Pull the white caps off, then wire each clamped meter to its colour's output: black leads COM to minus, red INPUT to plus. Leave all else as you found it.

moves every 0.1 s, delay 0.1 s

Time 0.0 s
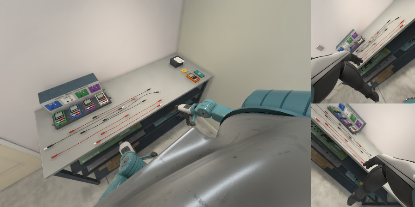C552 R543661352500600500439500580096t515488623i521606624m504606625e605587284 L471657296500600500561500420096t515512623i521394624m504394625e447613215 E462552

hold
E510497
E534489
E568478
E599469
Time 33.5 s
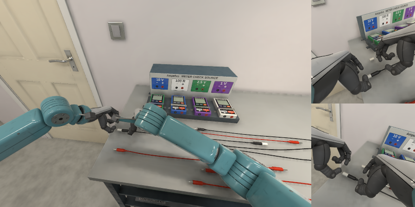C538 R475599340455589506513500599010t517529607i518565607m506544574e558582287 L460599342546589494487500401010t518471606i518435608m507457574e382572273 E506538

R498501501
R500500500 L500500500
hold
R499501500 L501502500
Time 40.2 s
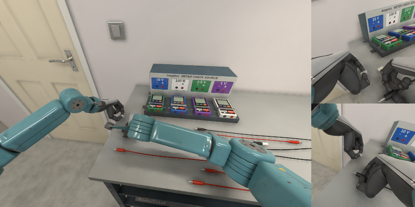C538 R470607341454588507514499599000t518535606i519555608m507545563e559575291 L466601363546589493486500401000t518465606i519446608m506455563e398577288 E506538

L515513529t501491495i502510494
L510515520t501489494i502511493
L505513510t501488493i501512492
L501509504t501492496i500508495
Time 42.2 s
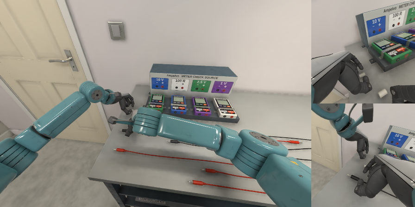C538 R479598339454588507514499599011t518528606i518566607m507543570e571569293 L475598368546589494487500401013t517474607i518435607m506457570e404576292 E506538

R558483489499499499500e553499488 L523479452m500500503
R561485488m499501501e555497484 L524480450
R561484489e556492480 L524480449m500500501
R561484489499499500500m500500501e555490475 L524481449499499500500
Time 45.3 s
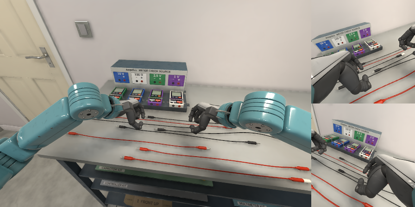C538 R534583328455589505512500599010t518529606i518565608m507543574e621561269 L491583333546589494489499401010t518471606i518435608m506457574e408576291 E506538

B484432500
B485434500
B485436500
B486439500
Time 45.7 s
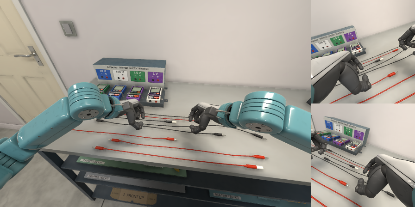C538 R534583328455589505512500599010t518529606i518565608m507543574e620561269 L491583333546589494489499401010t518471606i518435608m506457574e407576292 E506538

B487442500
B488447500
B488452500
B490458500
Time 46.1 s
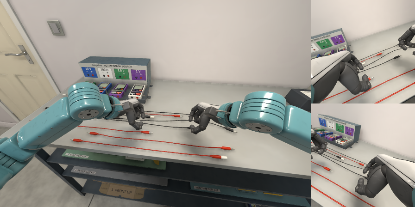C538 R534583328454589505512500599010t518529606i518565608m507543574e619561269 L491583333546589494489499401010t518471606i518435608m506457574e406576292 E506538

B492464500
B493471500
B495478500
B497486500
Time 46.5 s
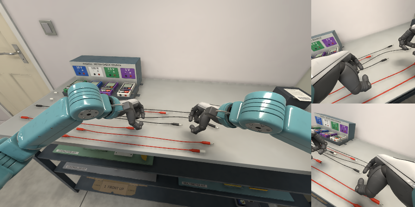C538 R534583328454589505512500599010t518529606i518565608m507543574e618561270 L491583333546589494489499401010t518471606i518435608m506457574e405576293 E506538

B498493500
hold
hold
hold
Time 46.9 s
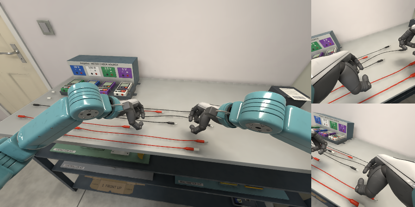C538 R534583328455589505512500599010t518529606i518565608m507543574e617561270 L491583333546589494489499401010t518471606i518435608m506457574e404576293 E506538

hold
hold
R506508494 L520508493
R511517488 L541517486
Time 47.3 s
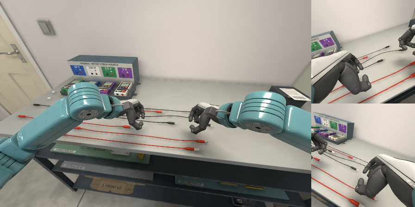C538 R534583328455589505512500599010t518529606i518565608m507543574e618562269 L492583333546589494489499401010t518471606i518435608m506457574e406577294 E506538

R515521486 L551520483501501500500
R515520486 L550519483
R513520486 L548519483
R513520487500501500500 L547519483e541511504
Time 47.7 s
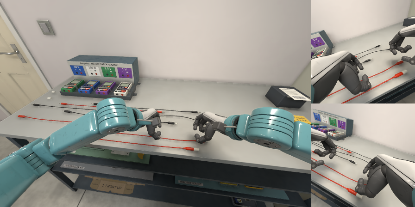C538 R540592322455589505512500599010t518529606i518565608m507543574e624564260 L512592325546589494488500401010t518471606i518435608m506457574e425584297 E506538

R512518488 L542517486
R510514490 L533514489500501500500
R506509494 L522510492
R504506497 L514506495
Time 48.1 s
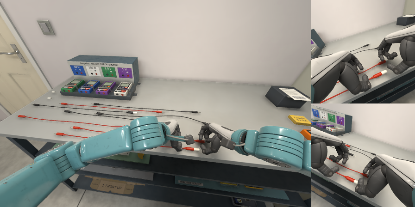C538 R545598317455589506513500599010t518529606i518565608m507543574e627565253 L528598319546589494487499401010t518471606i518435608m506457574e437587297 E506538

hold
L502500499
hold
L500500500
R499501500 L501502500
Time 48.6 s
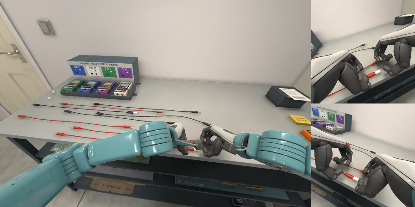C538 R545600317455589506512500599010t518529606i518565608m507543574e627565252 L531599319546589494487500401010t518471606i518435608m506457574e439588297 E506538

R495508500500500501500 L505509499501500500500
R490515500t500502500i500498500 L509515499t500498500i500502500
R490516499t500502499i500498499m500500499 L508515498t500498499i500502499
R492512499t500502500i500498500m499500500 L506512497t500498500i500502500
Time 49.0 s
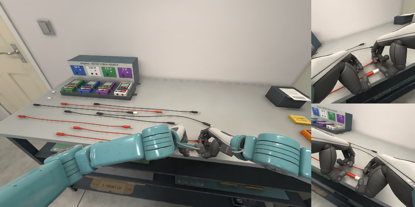C538 R542603317454589506512500599009t518530606i518564608m507543574e625569253 L533603318546589495487500401009t518470606i518436608m506457574e440590295 E506538

R496508498t500501499i500499499 L503508497t500499499i500502499
R498505499t500501501i500499501m500500501 L501505499t500499501i500501501
R500503499t500503500i501496500 L500504499t500497500i501504500
R500502500t500504501 Lt500496501
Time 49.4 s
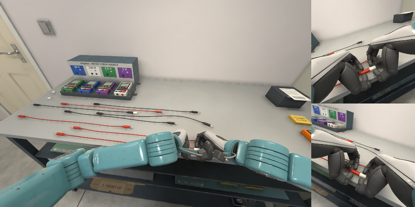C538 R541607316454588506512500599006t518532606i518563608m506543574e624571253 L534607317546589495487501401007t518469606i518437608m506457574e440591294 E506538

R500502500t500504500i501495500 L500502500i501505500
R500502500 Li500504500
Lt500498500
Rt500500499i500498499m500500499 Lt500501499i500502499
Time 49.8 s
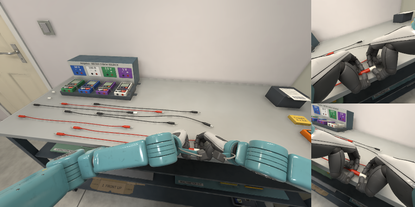C538 R541607316454588506512500599001t518535606i519558608m506543575e624571253 L534607317546589495487501401001t518465607i519442608m506457574e440591294 E506538

Rt500505496i501493496m500500497 L500503500t500495496i501506496m500500498
R500502500t501511493i502488492 Lt500490494i502511494m500500497
R500502500t501512493i502488493m500500497 Lt500487493i502512493m500500497
Rt501513493i502487493m500500497 Li503512494m500500497
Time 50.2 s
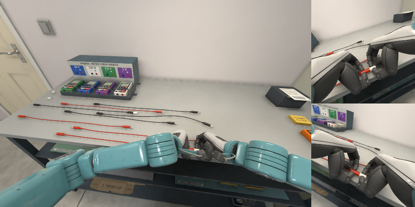C538 R541607316454589506512500599000t518536605i519556606m506543572e624571253 L534607317546589495487501401000t519464605i519444606m506457572e440591294 E506538

Rt501513494m500500497 Lt501487494i502513493m500500497
Rm500500497 Lm500500497
Rm500500497 Lm500500497
hold
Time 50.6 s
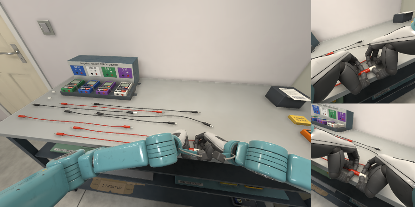C538 R541607317454589506513500599000t519536605i521556608m506543568e624571253 L534607317546589495487501401000t518464605i519444607m506457568e440591294 E506538

Rm500500497 Lt501487493m500500497
R501502500
R505501499m500500497 L499502501m500500497
R511501499
R515501499 L498502501
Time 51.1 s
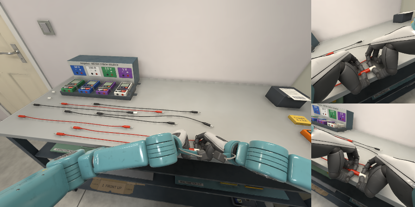C538 R542607316454588506512500599000t519536606i521557608m506543564e626570252 L535607317546589495487501401000t519464606i519444607m506456564e441591294 E506538

R518499500i501486491m500501499 Lm500499499
R516493505
R516488512
R516485522t501511494i502489493m500501499e503486503
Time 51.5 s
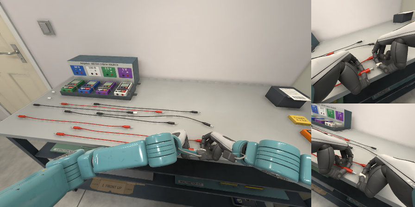C538 R548605317454589506512500599000t518537606i519556608m506544563e629566248 L534607317546589495487501401000t518464606i519444607m506456563e440591294 E506538

R517486532t501506497i502493496e500488510
R519490544t500504498i500495497
R520496553500501500500 Lt501490495i502510494
R521498558t501505497 Lt500497498i500504498
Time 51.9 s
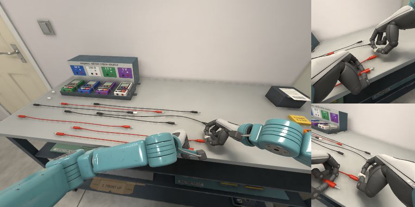C538 R556600332454589506512500599000t518536606i520556608m506545562e627563255 L534607317546589495487501401000t518464606i519444607m506456563e440591294 E506538

R521500559t501506497i501493496 L500501500t500501500i500499500
R522500560t502508496i502492495
R522501560t501509495i502491494 Lt500502501i500498500
R520503555t501511494i502489493 Lt500503501i500497500
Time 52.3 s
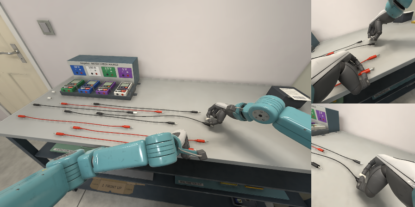C538 R565600357454588505513501599000t519536606i519556608m506545562e618563268 L534607317546589495487501401001t518465606i519443607m506456563e440591294 E506538

R517507548500501499500t501512494i502488492e473497530 L499499500t500505499i499493500m500500502
R513513536t501513493 L496489501t499507500i498492500m500501506e497492505
R509516525t502514493i501486491 L491477504t499506501i499495501m500502507e495488509
R505515513 L480473508t500501501m500501507e486487509
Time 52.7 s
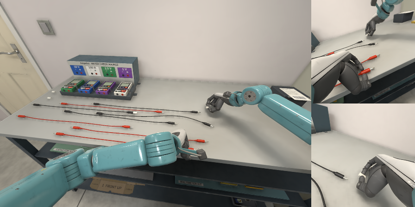C538 R572604375454589505513501599000t518536606i519556607m506545562e608563278 L533604318546589495487500401010t518471605i518436607m506456567e439589296 E506538

R502510505t501512494i502488493 L472476510t500499501m500500505e478489506
Rt501508496i502491495 L479485507t500498500i500501500m500499504
Rt500505498i501493497 L492495503
Ri500493496
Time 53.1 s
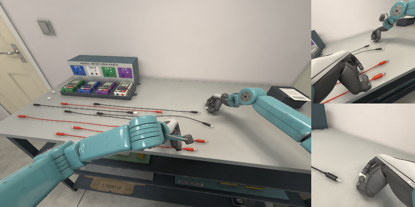C538 R573607377454589506514500599000t519536606i520556608m506545562e607564279 L524596321546589495487501401010t518471606i517435608m506457573e433586298 E506538

Rt501506498
Rt500506498i501494497 L496499501
Rt500502499i501498499 L479491507500499500500
R500501500t500499500i501500500 L459484514
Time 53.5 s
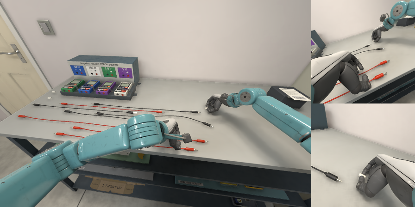C538 R573607377454589506514500599000t519536606i519556608m506545562e607564279 L521594322546589495488500401010t518471606i517435608m506456574e430585298 E506538

Ri500501500 L449480518
Rt500498500i500502500 L448479519499499500500e454483495
Rt500497500i500503500 L449479518e455480492
R500498499t499495499i499508500m500499502 L452480517
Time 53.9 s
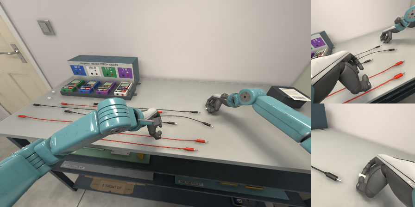C538 R573607377454589506514500599002t519534606i519557608m506545562e607564279 L502587329546589495489500401010t518471606i517435608m506456574e411579295 E506538

R497488496t499493500i498509500m500499506 L470487511
R493478491t499497500i498506499 L489496504
R485475480i499501500m500500506
R476477469m500500506
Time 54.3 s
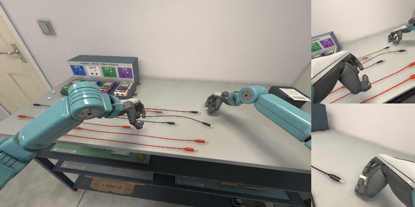C538 R571601375454589506514500599011t518528606i517566607m506544568e611562277 L492582333546589495489500401010t518471606i517435608m506456574e404576293 E506538

R469481460500499500500m500500505 L500500500
R465484455m500500504
R464484453
R463484452500499501500e510495490
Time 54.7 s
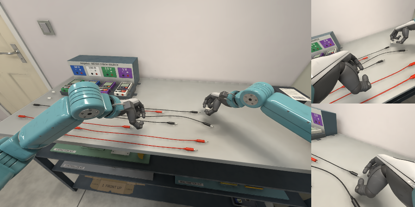C538 R558593358455589506513500599010t518529606i517565608m506544573e618561269 L492582333546589495489500401010t518471606i517435608m506456574e405576293 E506538

R463484452
R463484453499498500500
R463484453
R465485456
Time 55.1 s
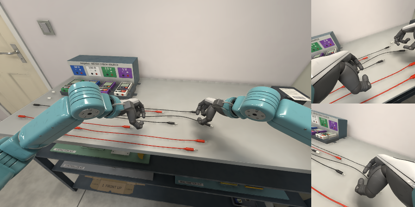C538 R542586338455589506512500599010t518529606i517565608m506544574e619560268 L492582333546589495489500401010t518471606i517435608m506456574e405576293 E506538

R478490472
hold
hold
hold
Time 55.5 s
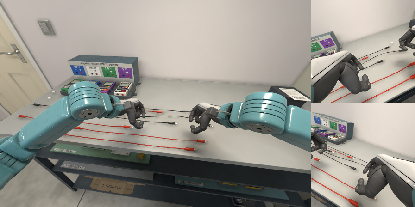C538 R534583328455589506512500599010t518529606i517565608m506544574e618559270 L492582333546589495489500401010t518471606i517435608m506456574e405576293 E506538

B500501500
B504507500
B510517499
B517528497
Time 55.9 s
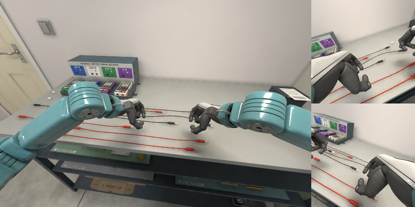C538 R534583328454589505512500599010t518529606i517565608m506544574e616560271 L491582333546589495489500401010t518471606i517435608m506456574e403576295 E506538

R498501501 B524538496
B529545496
B531550496
B532552496
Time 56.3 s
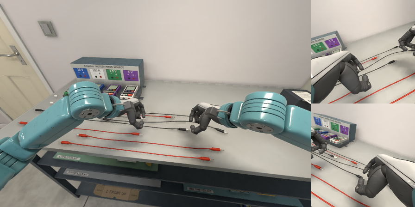C538 R534583328454589505512500599010t518529606i517565608m506544574e615560272 L492582333546589495489500401010t518471606i517435608m506456574e402576296 E506538

B531551496
B529547496
B525540496
B520531497
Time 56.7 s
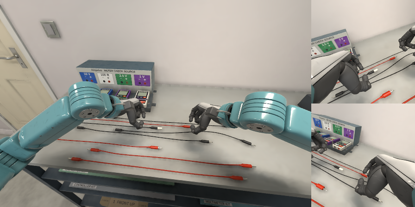C538 R534583328455589505512500599010t518529606i517565608m506544574e616559271 L492582333546589495489500401010t518471606i517435608m506456574e403576295 E506538

B513521498
B505509499
hold
hold
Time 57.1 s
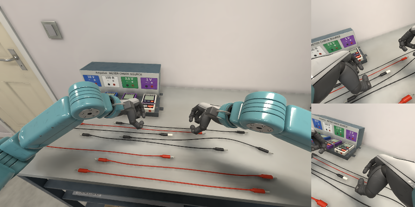C538 R534583328455589505512500599010t518529606i517565608m506544574e618559270 L492583333546589495489500401010t518471606i517435608m506456574e405576293 E506538

hold
hold
hold
hold
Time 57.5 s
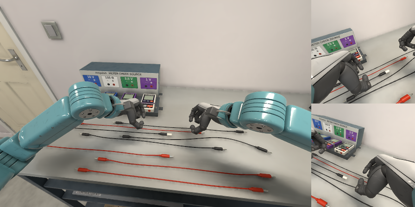C538 R534583328454589505512500599010t518529606i517565608m506544574e618559270 L492582333546589495489500401010t518471606i517435608m506456574e405576293 E506538

R487516506 L515516503
R474531512 L528532507
R471536514500499500500 L532537508
R476530512 L527531506
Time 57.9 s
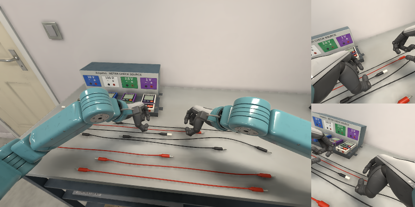C538 R528591331455589505511501599010t518529606i517565608m506544574e611566275 L499591335546589494489499401010t518471606i517435608m506456574e412582294 E506538

R483521508 L520522503
R490513505 L512514502
R495507502 L506506502
hold
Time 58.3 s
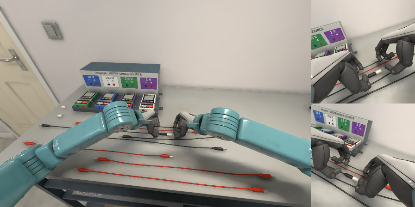C538 R521599334455589505511500599010t518529606i517565608m506544574e606570277 L506599336546589495489500401010t518471606i517435608m506456574e417585294 E506538

hold
hold
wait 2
R501499500
hold
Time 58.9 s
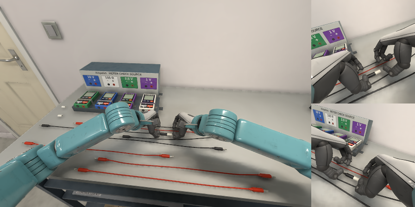C538 R521600335454589505511500599010t518529606i517565608m506544574e606570277 L507599336546589495489500401010t518471606i517435608m506456574e417585294 E506538

hold
hold
R495507501 L504507500
R490513502500500501500 L508513499
R490515502 L509515500
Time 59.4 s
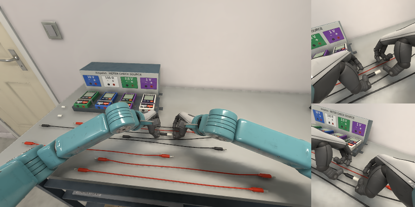C538 R520601335454589505511500599010t518529606i517565608m506544574e605572277 L508601336546589495489500401010t518471606i517435608m506456574e418587293 E506538

R493512502t500502500i500498500 L508511500t500498500i500502500
R495507501i500498499e497501502 L505507500t500499499i500502499
R498505501i500498500 L502505501t500499500i500501500
R500504501i500498499 L500505501i500502499
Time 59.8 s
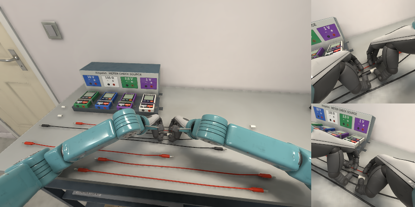C538 R517605335454588505511500599008t518531606i518563608m506544574e603573278 L511605336546589495489500401008t518469606i518437608m506456574e420588293 E506538

R500505501i500498500 L500505501t500497499i501504498m500500498
R500504500t500504500i501495500 L500504500t500496500i501505500m500500501
R500503500 L500504500500499501500t500496500m500500501
R500503500t500504500i500496500 L500504499t500497501i500503502
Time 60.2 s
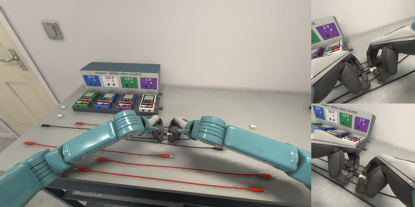C538 R517607336454588505511500599004t518533606i518560607m506544574e603574278 L511607337546589495489500401003t518467606i519440606m506457573e420589292 E506538

Li500502501
Rt500502500 Lt500499499i500502500
R500503499t500500499i500498499 Lt501494496i501507497m500500497
Rt500506496i501492496m500500498 L500505499t501490494i502511494
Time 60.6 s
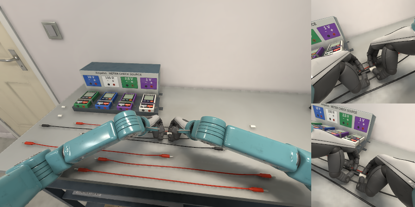C538 R517607336454588505511500599001t518535606i518558607m507544574e603574278 L511607337546589496490501400000t518465606i519442607m506457574e420589292 E506538

R500504499t501511493i503487493m500500497 L500505499t501491496i502510496m500500497
Rt501513493i502487493m500500497 Lt501491495m500500497
Rm500500497 Lt501490495i501511495m500500497
Ri503487493m500500497 Lt501489494m500500497
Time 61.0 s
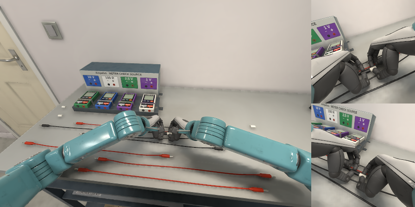C538 R517607336454588505511500599000t519536605i520556607m507544571e603574277 L510607337546589496490501400000t519464606i520443607m506456570e420589292 E506538

Rt500513493m500500497 Lt500488494i501511494m500500497
Rt500513493i500486492m500500497 Lt501487493i502512494m500500497
R500503500
Rm500500497 Lt501486493i502513493m500500497
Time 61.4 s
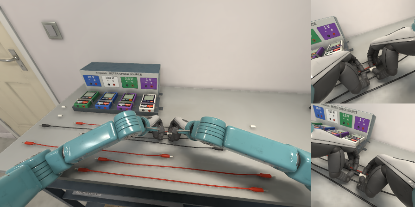C538 R517607336454588505511500599000t518536605i519556607m507544567e603574278 L510607337546589496490501400000t518465606i521443607m506456566e420589292 E506538

R500503500
R504503500
R509503499t501514493i502486492m500501498 L498505500t502486492i501514492m500499498
R514502499
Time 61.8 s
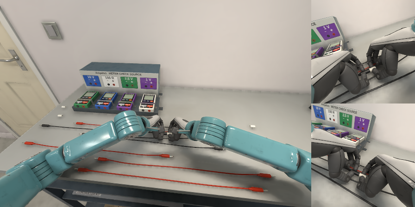C538 R518607336453588505510500599000t518536606i519556608m507544565e604574277 L511606337546589496490501401000t517464606i519443608m506456564e420589292 E506538

R517501500 L497505500
R516497505
R514491510t501515492i502485491m500500499
R512486520t501514492i501486491 L498505500499500500500
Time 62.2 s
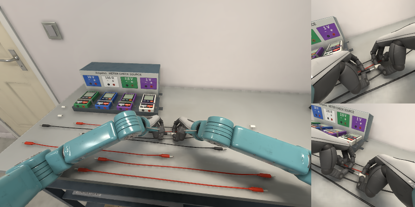C538 R523606337454589505511500599000t518536606i520556608m507545563e608572275 L511606337546589496490501401000t517464606i520444608m506455563e420589292 E506538

R510485529t501510495i501490494
R507491538t501507497i501493496e491488513
R505500542500500499500e486491515
R504510536t501507496i502492495e486498512
